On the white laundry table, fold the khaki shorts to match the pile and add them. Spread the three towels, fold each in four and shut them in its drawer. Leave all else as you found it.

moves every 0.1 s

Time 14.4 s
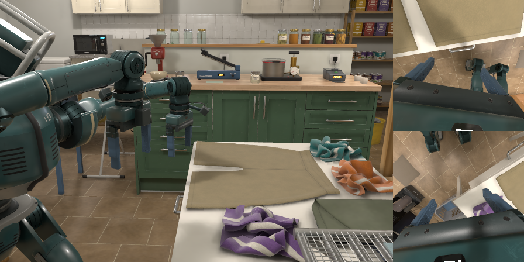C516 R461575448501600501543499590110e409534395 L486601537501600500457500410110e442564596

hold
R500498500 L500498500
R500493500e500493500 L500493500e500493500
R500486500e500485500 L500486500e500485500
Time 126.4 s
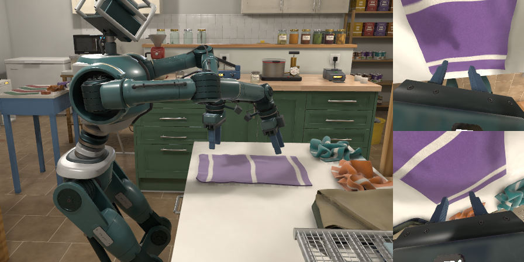C516 R576608556535594498535489593049e506543503 L517609568501600501464501407049e507532640

R513508506495485497500 L499509495499485502500
R512509506496488497500 L500509495499488501500
R510510505497493498500 L500511496499492500500
R509513505497494499500 L499513496500494500500e502503494
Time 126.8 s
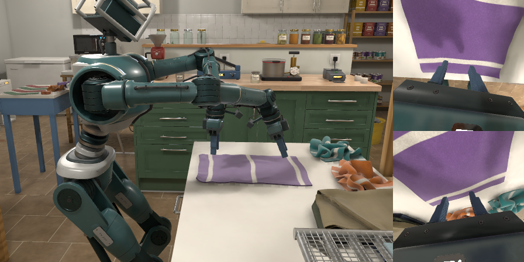C516 R581612558539592498520494598049e506547508 L517613566500600500480500402049e508535638

R509514505497494498500 L500514497500494500500
R508515504497494498500 L500515497500493500500
R507516504497494498500 L500517498500493500500
R505517503498494498500 L500517498500494500500
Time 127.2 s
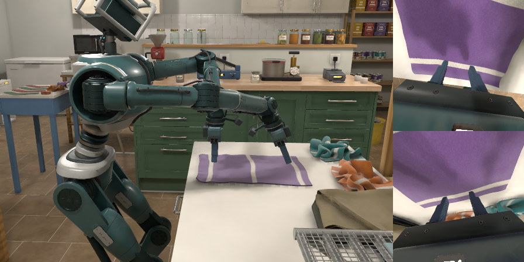C516 R584619560541591497510498599049e506552514 L517620565500600500490500401049e509538635

R503516502498494498500 L499516498500494500500
R502510501 L500510499
R501503501499499500500
hold
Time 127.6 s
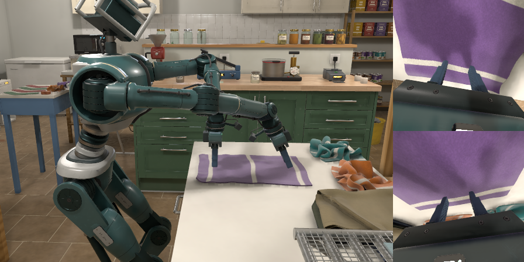C516 R585623560542591497506500600049e506555516 L517624564500600500494500400049e510540634

hold
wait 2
R500500499
hold
hold
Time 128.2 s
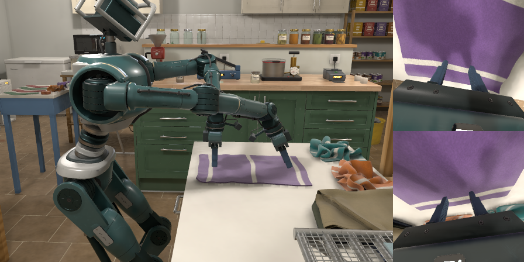C516 R585623560542591497506500600049e506555516 L517624564500600500494500400049e510540634

hold
R500504500 L500504500
R500508500 L500508500
R500509500 L500510500
R500508500 L500508500
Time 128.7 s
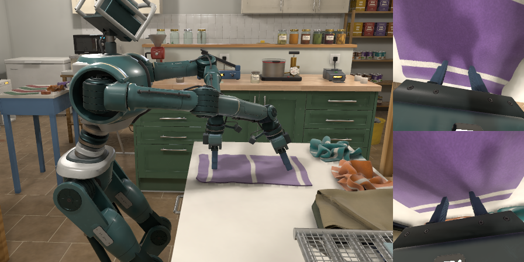C516 R585626560542591497506500600049e505556516 L517627565500600500494500400049e510542633

R500505500 L500504500
L499502500
hold
hold
R500502500500500500493 L500502500500500500494
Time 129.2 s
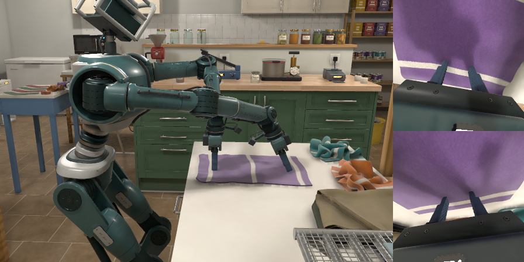C516 R585626560542590497506500600049e505557517 L517627565500600500494500400049e510543633

hold
hold
hold
R500502499500500501494 L499502501500500500493
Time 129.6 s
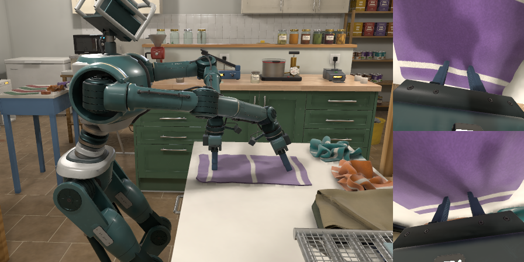C516 R585626560543590498506500600043e505557517 L517627564500600500494500400044e510543633

hold
R500502500500500500500
hold
hold
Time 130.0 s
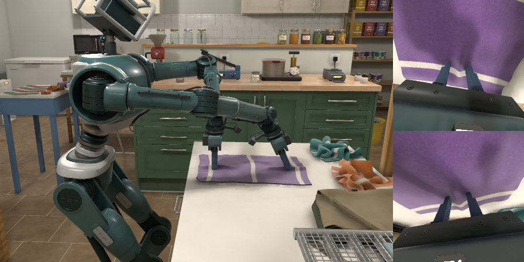C516 R585626560543590498506500600037e505557516 L517627564501600500494500400037e510542633

R500502500500500500494 L500502500500500501494
hold
R500502499
hold
hold
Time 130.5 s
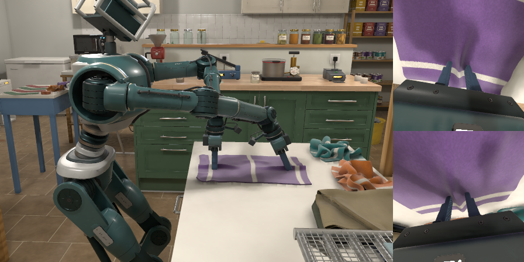C516 R585626560543590498506500600031e505557516 L517627564500600500494500400031e510543633

R500502499500500501493 L500502501501500500493
hold
hold
hold
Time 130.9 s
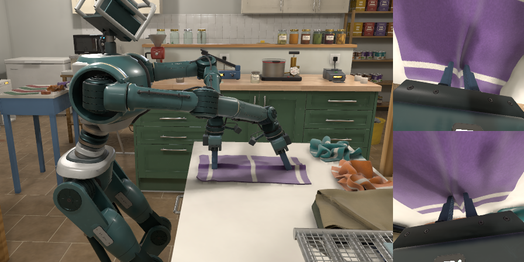C516 R585626560542591498506500600024e505557516 L517627565500600500494500400024e510543633

R500502500499500500494 L500502500500500500494
hold
hold
hold
R499502500500500500494 L499502500500500500493
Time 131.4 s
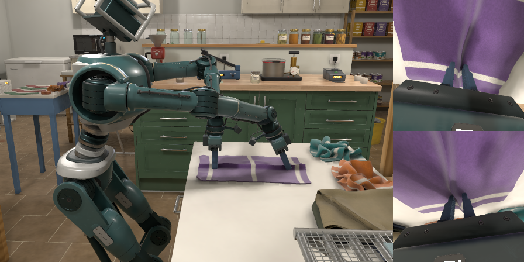C516 R585626560543590497506500600018e505557517 L517627564500600500494500400018e510543633

hold
R500502499
hold
hold
R500502499500500501495 L500502501500500501496
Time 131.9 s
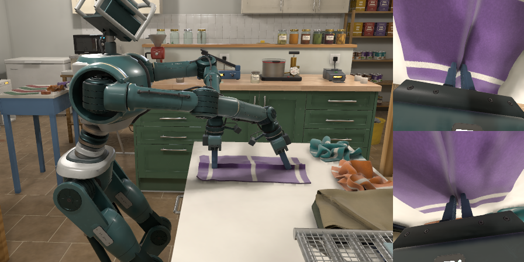C516 R585626560543590497505500600008e505557516 L517627564501600500494500400008e510542633

hold
hold
hold
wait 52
R500492501500500499500 L500492502e499491500
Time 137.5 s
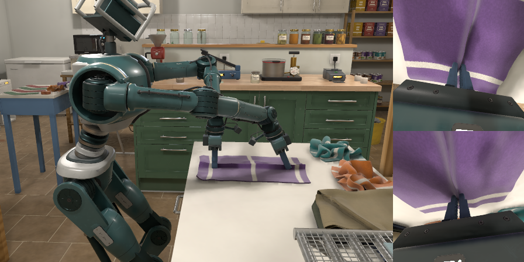C516 R585626560542590498506500600006e505557516 L517627564500600500494500400007e510543633

R500483502 L500482502
R500477502500500498495 L500477502500500500495
R500478504 L500477504
R501479504500500499500 L500478505
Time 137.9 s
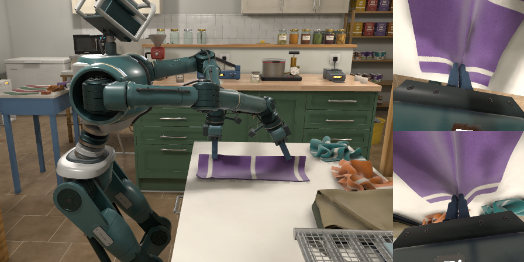C516 R585618561545590498505500600004e506552514 L517619566500600500494500400004e509537636

R500480505500500498500 L500479505
R500480506 L500480505
R501480506500500498500 L501481506
R501481507500500498500 L501482507
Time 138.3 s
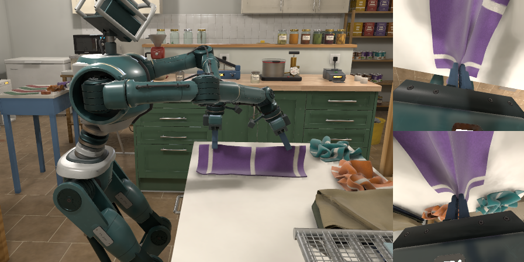C516 R585608564547588498505500600004e506547514 L517608569500600500494500400004e508532640

R501482508499500498500 L501482508
R500483511499500498500 L500482510
R500483513500500498500 L500482512e494489511
R501483513500500497500 L501483513e493488513
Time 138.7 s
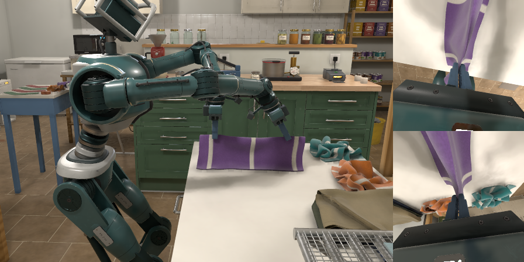C516 R586600569550587497506500600004e505543518 L517600573500600500494500400004e505528645

R501483514500500497500 L501484515
R501484516500500498500 L501485516
R501486516500500498500 L501486515
R501492510 L500492509
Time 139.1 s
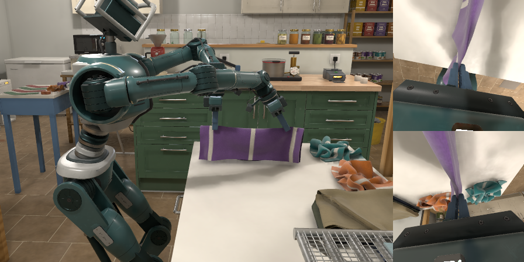C516 R586594575553585497506500600004e504540523 L517594580500600500494500400004e502525651

L500497503
R500500499
hold
R500500500
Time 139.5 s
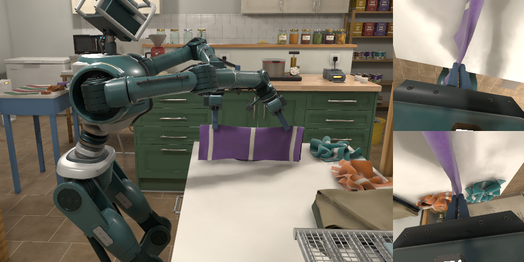C516 R586593575553585497506500600004e504540524 L517594580500600500494500400004e501525652

hold
hold
hold
hold
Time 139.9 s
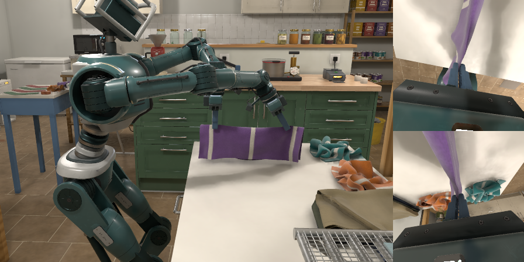C516 R586593575553585497506500600004e504540524 L517594580500600500494500400004e501525652

hold
hold
hold
hold
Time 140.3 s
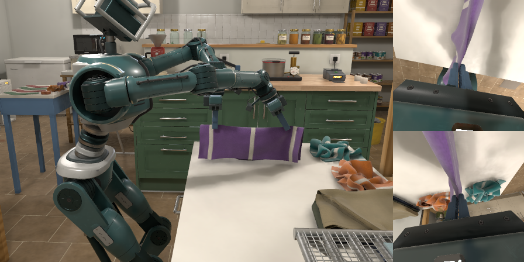C516 R586593575553585497506500600004e504540524 L517594580500600500494500400004e501525652

hold
hold
hold
hold
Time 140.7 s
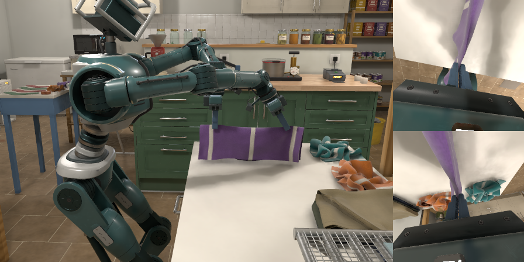C516 R586593575553585497506500600004e504540524 L517594580500600500494500400004e501525652

hold
R500504497501500500500 L500505497501500500500
R499509493503500501500 L500509493503500500500
R500511490503500501500 L500510490504500500500
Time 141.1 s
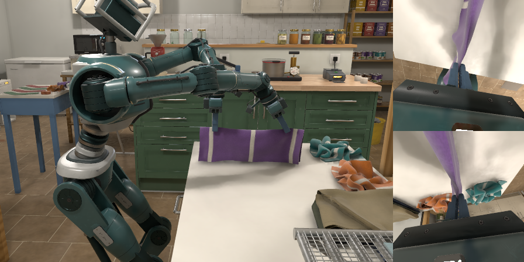C516 R586596573552585500506497600004e505541522 L517596578500600503494503400004e503525649

R500510490503500501500 L499510490504499499500
R499509489504500501500 L499510489503499499500
R499509486504500501500 L499509487503500500500
R499509484504500502500 L499509484504500500500
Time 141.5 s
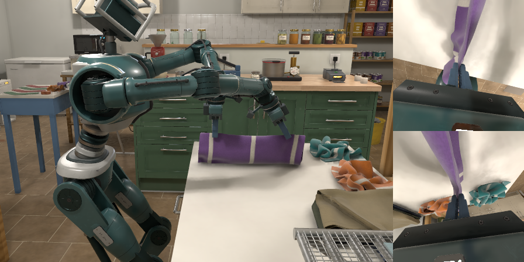C516 R586599569551586503506493600004e506542514 L517600573500600507495507400004e506526641

R499509483504500502500 L499509483504500499500
R499509483504500501500 L499509483504500499500
R499510483504500501500 L499510483504500500500e504503473
R499513482505499502500 L499512482504500500500e503503472
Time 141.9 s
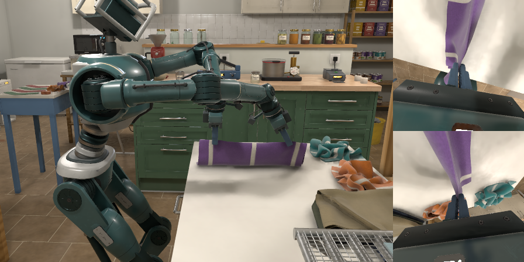C516 R585604560549587509506486599004e506544504 L517605565501599514495514401004e508528630

R499515482505499502500 L499515482504500499500
R499517483504500501500 L499517483504500499500
R499519483504500501500 L499519483504500500500
R499520483505500502500 L499520483504500500500
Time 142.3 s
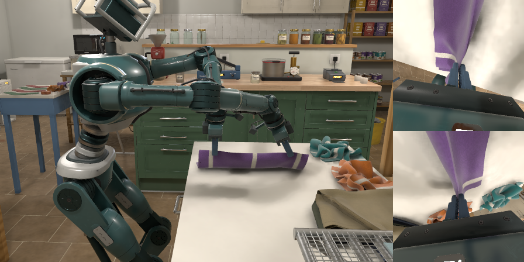C516 R585611553548587514506481598004e505548496 L516612558501598519495519402004e509532617

R499520483505499502500 L500519483504500499500
R499517484504499501500 L499517484504500499500
R499515485504500501500 L499515485504500500500
R499513487504500501500 L500513486504500500500
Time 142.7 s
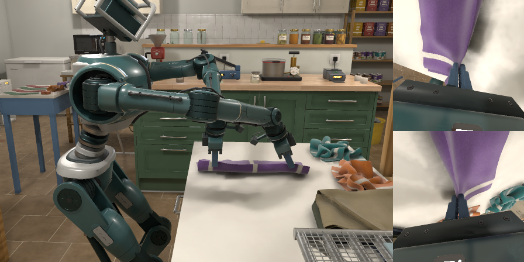C516 R584620545545587521506474596004e503553489 L516620550501597526495526404004e508539606

R499512487504500501500 L500512488503501499500
R499510489504500501500 L499510489503501499500
R499508490503500501500 L499508490503500500500
R500504494502500501500 L500504494502500500500
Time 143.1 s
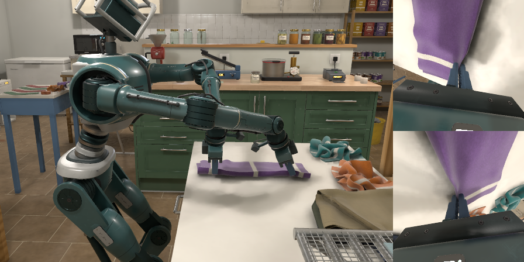C516 R584624540544586525506470595004e502556484 L516624545501595530495530405004e507543598

R500502498
hold
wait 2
L500500500501500500500
R500500501
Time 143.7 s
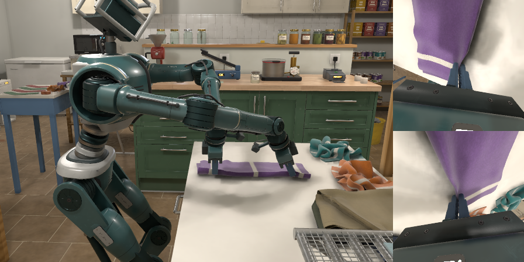C516 R584624540544586525506469595004e501557484 L516624545502595530495530405004e506543597

hold
hold
hold
R500500500500500500510 L500500499500500500510
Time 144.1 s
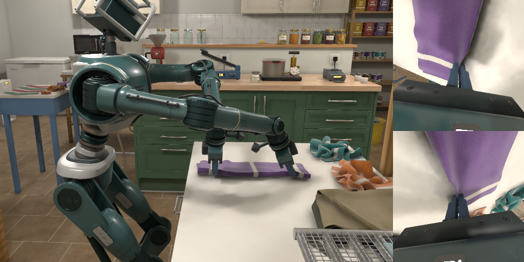C516 R584624541544586525506469595005e502557484 L516624545502595531494531405007e506543597

R500500499500500500512 L500500498500500500512
R500500497 L500500498
R500499496500500500508 L499499497500500500508e498496496
R499498497 L500498496
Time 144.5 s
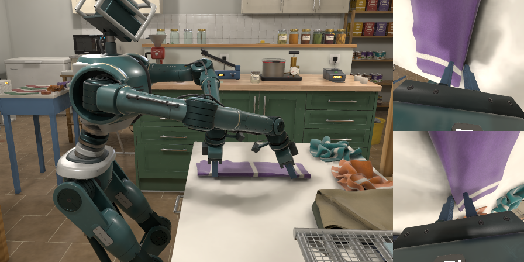C516 R584624539544586525506469595024e501557484 L515624544502595531494531405024e506543596

R499497496500500500505 L500497496500500500504
R500497494498500500500 L500496495498500500500
R500495493496500500504 L500494493496500500505
R500491494496500500500 L500491493496500500500
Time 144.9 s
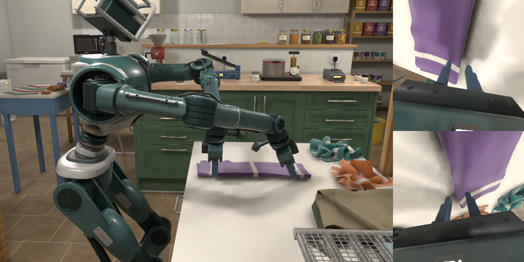C516 R584622537544587522506473596033e501555482 L515622541502596527494527404033e506542595

R500488494496500500505e501486500 L500489494495500500505
R500486496494499501500e502485504 L500487497494500500500
R500483499493499503506 L500484499494500501506
R500480501493500503500 L500480501493500501500
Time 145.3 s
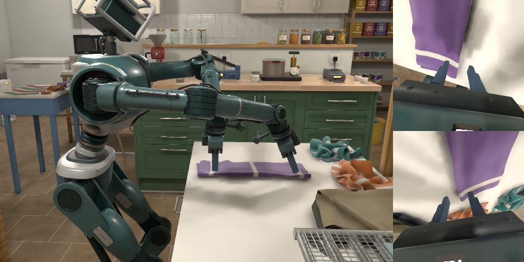C516 R584615536541590515506482598044e502550484 L515615540501598519494519402044e507538600

R500477503494500502505 L500477502493500500505
R500473505493500503500 L500473504493499500500
R501473505493500503500 L500473506494500501500
R501482504 L500483505
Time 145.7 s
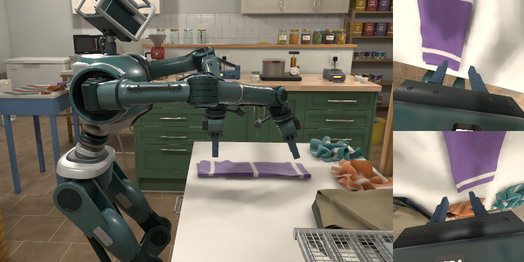C516 R584604538538592506506491599049e503543490 L516604542501600509494509401049e508532609

L500495501
L500500499500500500500
hold
hold
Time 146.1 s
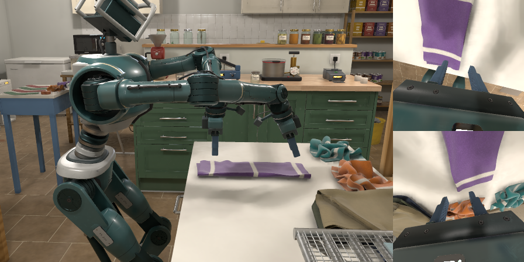C516 R584603538538592506506491599049e503542490 L515604542501600509494509401049e508532610

R494500503501506502500 L501496511499499499500e500492511
R488501507502513503500 L502491521499498498500
R485500510503515503500 L503490526499497498500
R485500509503515503503 L503491525499497498500
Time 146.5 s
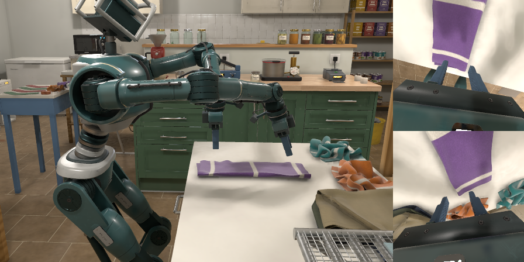C516 R579603541535594503524488596049e503541491 L517600551504600507498507400049e508528618

R486501507503515504500 L503491524498498498500
R486501508503515504500 L503491525498498498500
R487501508503515504500 L503491525499498498500
R487501507503515504500 L503491525499498498500
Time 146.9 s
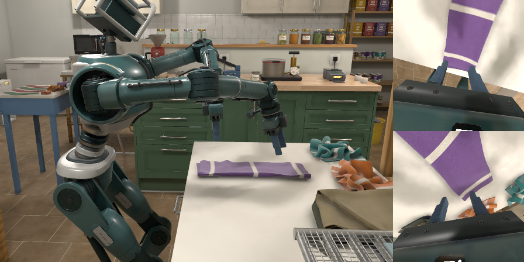C516 R573604544529596500547486587052e504540493 L518596562507600504501504400049e507525631

R488501507503515504500 L503492524499498498500e494493525
R488501508503515503500 L503492524499498498500e492491526
R488501508503515503500 L503492525499498498500
R488501507503515504500 L503493525499498498500
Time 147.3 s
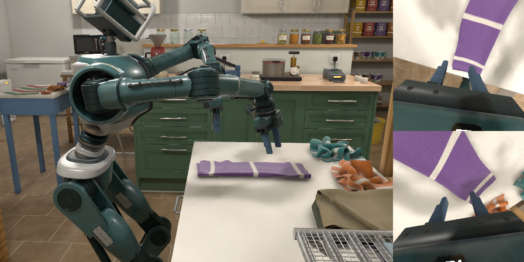C516 R568604547525597498564485575052e504539494 L519593572510599503504502400049e504522643

R489501507503515504500 L504493525499498498500
R489501506503515504503 L504493524499498498500
R489502506503515504500 L503493524499498498500
R490502506503515503500 L503493524499497498500
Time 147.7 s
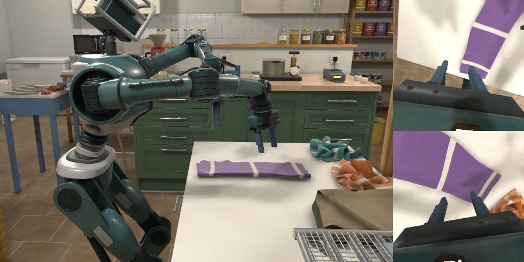C516 R562605550518598498583487555055e504539496 L521590584514599501507500400049e499522655

R490502506503515503500 L504493525499497498500
R490501506503515504500 L504494524499498498500e486499524
R491502506503515504500 L504494524499498498500e485499523
R492502505503514503500 L503494524499498498500e484501523
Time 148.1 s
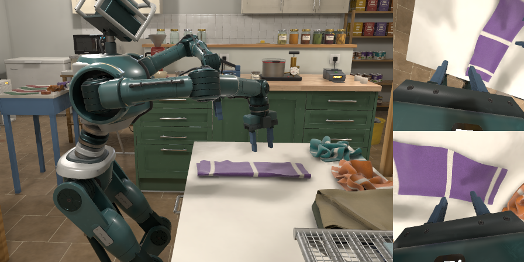C516 R558606553512599499594489534055e505540497 L523587595517599499511498401049e493522665

R491504504502512503500 L504495525499497498500e484503522
R492505504501510503500 L504495524499496498500e484503521
R493509504500509503500 L504494524499495498500
R493512504500509503500 L504495524499496498500
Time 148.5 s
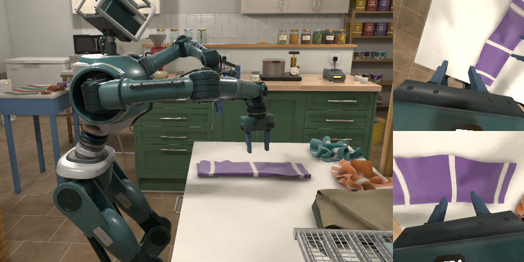C516 R555609555507600499598493518055e505541498 L524584606520598499517495402049e486523675

R493514504501509503500 L504496524499496498500
R493515504501509502500 L504496524499495498500
R493518504501509502500 L504495524499495498500
R494519504501509503500 L505495524499496498500
